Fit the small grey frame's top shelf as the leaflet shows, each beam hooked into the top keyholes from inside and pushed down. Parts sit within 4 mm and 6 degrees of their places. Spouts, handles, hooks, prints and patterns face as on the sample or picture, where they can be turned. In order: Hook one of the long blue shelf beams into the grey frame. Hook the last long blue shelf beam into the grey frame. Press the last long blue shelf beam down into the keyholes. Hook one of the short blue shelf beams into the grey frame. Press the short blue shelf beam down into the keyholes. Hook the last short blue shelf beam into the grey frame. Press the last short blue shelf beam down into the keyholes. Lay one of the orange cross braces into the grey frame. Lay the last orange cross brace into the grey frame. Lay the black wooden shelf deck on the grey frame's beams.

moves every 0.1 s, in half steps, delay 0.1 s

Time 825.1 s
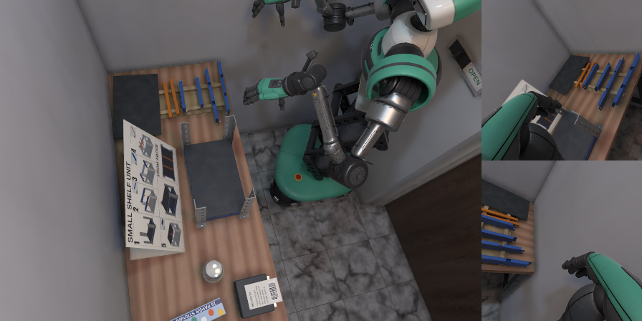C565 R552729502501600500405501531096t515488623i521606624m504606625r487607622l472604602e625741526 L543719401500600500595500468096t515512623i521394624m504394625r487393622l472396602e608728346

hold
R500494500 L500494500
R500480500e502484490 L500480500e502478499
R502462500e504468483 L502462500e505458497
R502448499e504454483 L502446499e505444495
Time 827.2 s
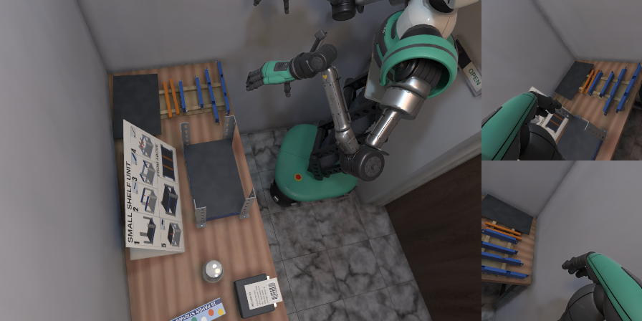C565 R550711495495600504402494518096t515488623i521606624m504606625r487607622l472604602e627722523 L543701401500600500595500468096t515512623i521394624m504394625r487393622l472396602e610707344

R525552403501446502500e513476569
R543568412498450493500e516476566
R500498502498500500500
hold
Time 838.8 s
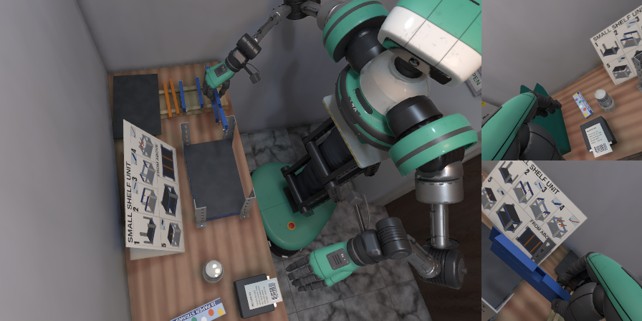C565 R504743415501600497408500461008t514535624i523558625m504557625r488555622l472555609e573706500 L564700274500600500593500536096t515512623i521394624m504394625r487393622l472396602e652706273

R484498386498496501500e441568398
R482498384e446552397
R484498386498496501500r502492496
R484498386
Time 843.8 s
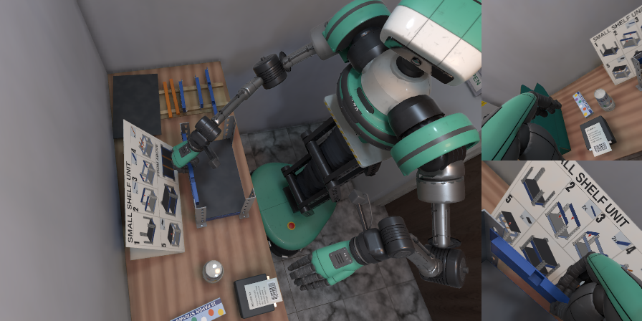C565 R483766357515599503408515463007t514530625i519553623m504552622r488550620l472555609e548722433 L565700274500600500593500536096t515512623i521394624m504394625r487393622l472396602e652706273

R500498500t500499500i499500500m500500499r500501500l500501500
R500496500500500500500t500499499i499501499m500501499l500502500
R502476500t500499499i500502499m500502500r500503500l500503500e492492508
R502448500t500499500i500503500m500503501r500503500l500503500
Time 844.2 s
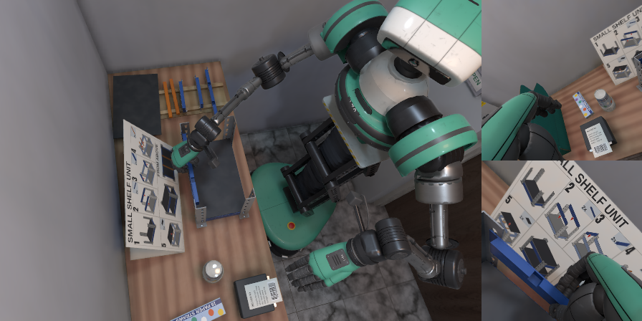C565 R483765357515599503408515463012t514527625i518555623m504553622r488551620l472556609e548723434 L564701273500600500593500536096t515512623i521394624m504394625r487393622l472396602e652706273

R501418502t500495499i500508501m500509501r500509500l499509500
R502404509t501496500i501511502m500511502r500509501l498512500
R505412536500500502500t501499500i502508502m500510502r500511501l500510500
R511434569r500508501
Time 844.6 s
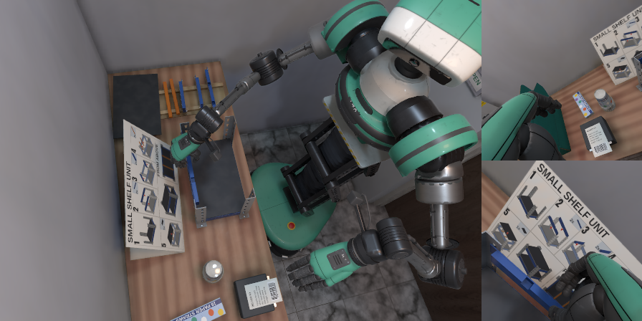C565 R484750358514599503408514463024t514523624i519563624m504562623r488560620l471565609e545719435 L565700274500600500593500536096t515512623i521394624m504394625r487393622l472396602e652706273

R517464595499500504500t500502500i501501501r500506501
R520488608499498504500m500501501
R518500614499498504500t500501500
R519502612t500501500i500501500
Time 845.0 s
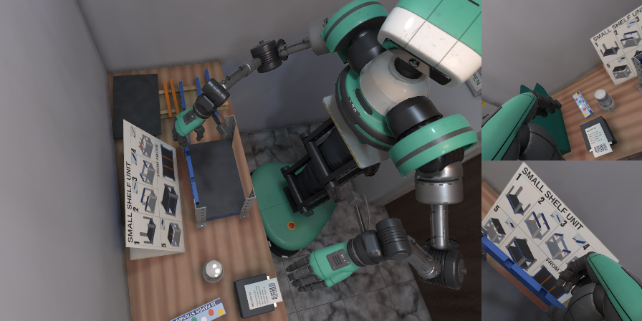C565 R486741375511599502408511463027t515525624i521567626m504567625r488568622l472570609e547720451 L564700274500600500593500536096t515512623i521394624m504394625r487393622l472396602e652706273

R519504610500500502500e541494606
R519504610501500504500
R519506612501500504500
R519510612499498504500
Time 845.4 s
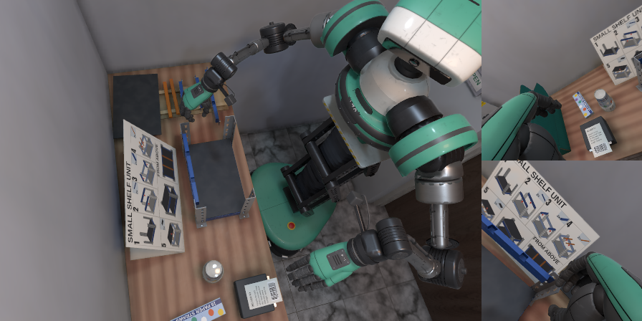C565 R490741399508600501408507463027t515526624i521568626m504567625r488568622l472570609e555720473 L564700274500600500593500536096t515512623i521394624m504394625r487393622l472396602e652706273

R519514610499498504500
R520520608499500504500
R519530604499500504500
R516540599
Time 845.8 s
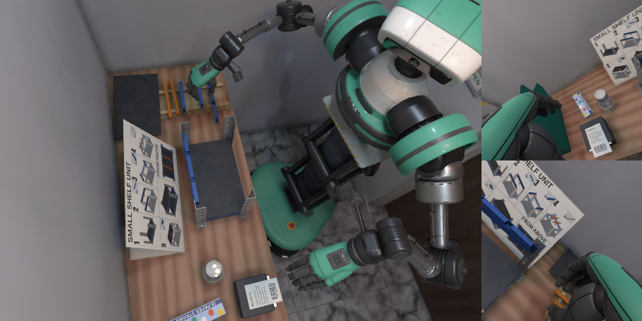C565 R494745422504600500408504462027t515526624i521568626m504567625r488568622l472570609e570712494 L564700274500600500593500536096t515512623i521394624m504394625r487393622l472396602e652706273

R515556593501498502500
R515568586501500502500
R515580578501500502500
R513588569501500502500
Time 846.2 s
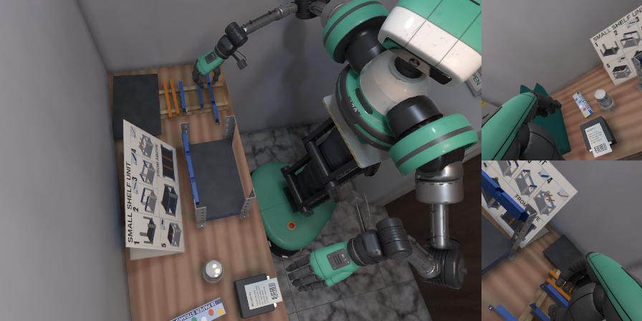C565 R497755442502600499408501461027t515526624i521568626m504567625r488568622l472570609e586708504 L564700274500600500593500536096t515512623i521394624m504394625r487393622l472396602e652706273

R509596560
R507598551
R507592539500500502500
R505582528
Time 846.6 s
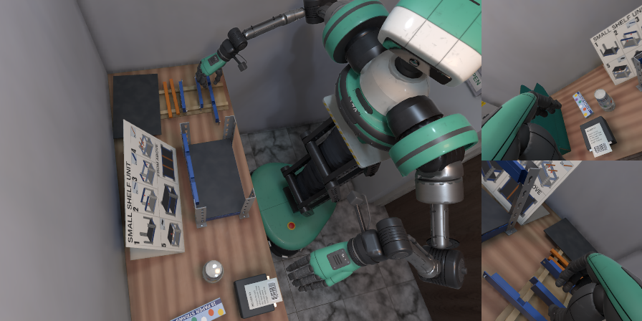C565 R499775455501600499408500461027t515526624i521568626m504567625r488568622l472570609e595712503 L565700274500600500593500536096t515512623i521394624m504394625r487393622l472396602e652706273

R504566517
R501548511
R501526504
hold
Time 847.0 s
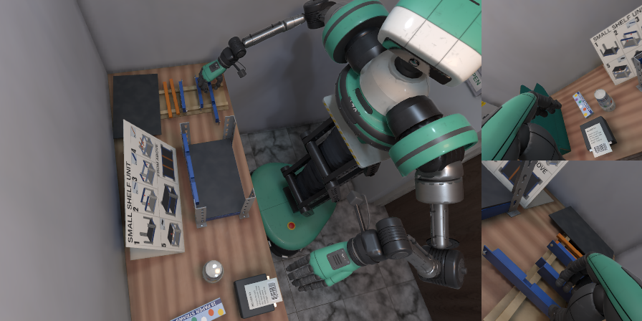C565 R500789460500600499408499461027t515526624i521568626m504567625r488568622l472570609e596716501 L564700274500600500593500536096t515512623i521394624m504394625r487393622l472396602e652706273

hold
hold
hold
R504522501500500498500
R508544500501502496500
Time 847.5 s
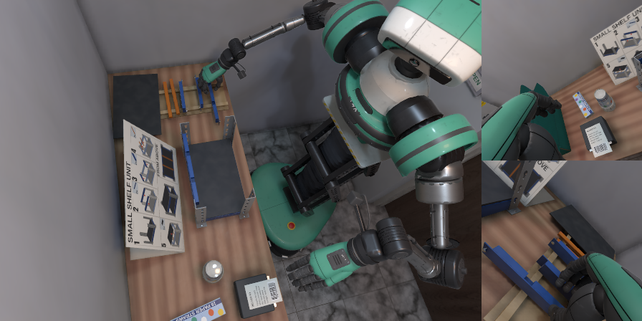C565 R500790460500600499408499461027t515526624i521568626m504567625r488568622l472570609e596716501 L564700274500600500593500536096t515512623i521394624m504394625r487393622l472396602e652706273

R508546502
R502532500
R500518500
hold
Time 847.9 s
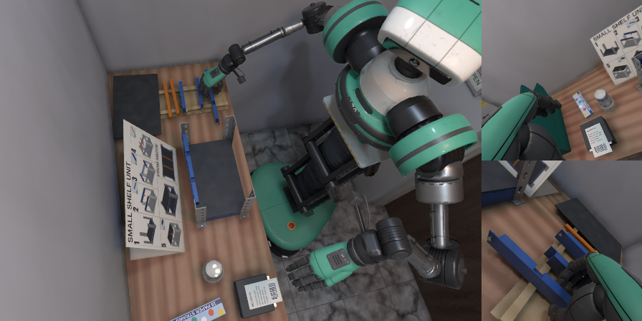C565 R501799460501600499408501462027t515526624i521568626m504567625r488568622l472570609e595719498 L564700274500600500593500536096t515512623i521394624m504394625r487393622l472396602e652706273

hold
hold
Rt500505500i500494500m500495500r500495500l500495500
hold
Rt500505500i500494500m500494500r500495500l500495500
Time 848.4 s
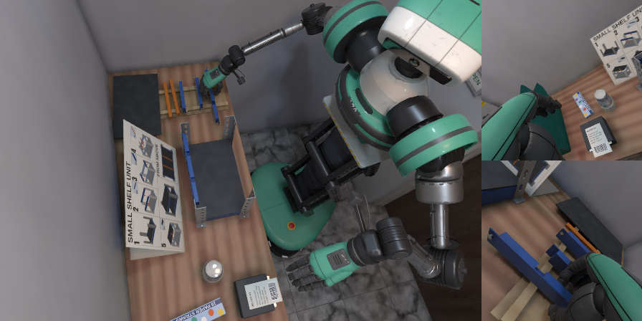C565 R501800460501600500407501462025t515527624i521567626m504566626r488567622l472569609e595720498 L564700274500600500593500536096t515512623i521394624m504394625r487393622l472396602e652706273

Rt500504500i500493500m500494500r500495500l501494500
Rt500504500i500494500m500494500r500495500l500494500
Rt500504500i500493500m500494500r500495500l500494500
Rt500500499i500499499m500494500r500495500l500495500
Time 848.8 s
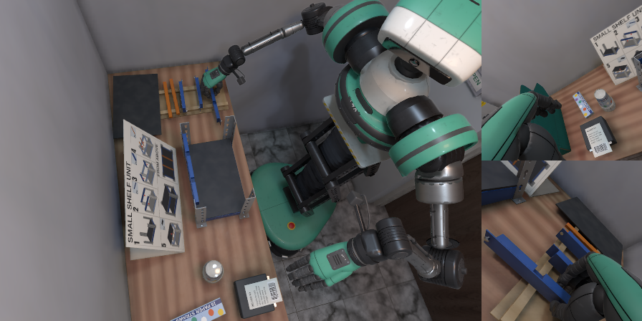C565 R501799460501600500407501462012t515532625i521559626m504558626r488560622l472561609e595720498 L564700274500600500593500536096t515512623i521394624m504394625r487393622l472396602e652706273

Rt500503499i500496498m500499499r500493500l500493500
Rt501518494i500490496m501497497r500493500
Rt503532488i499483494m501494496
Rt505539481i499479491m501490495r500494497
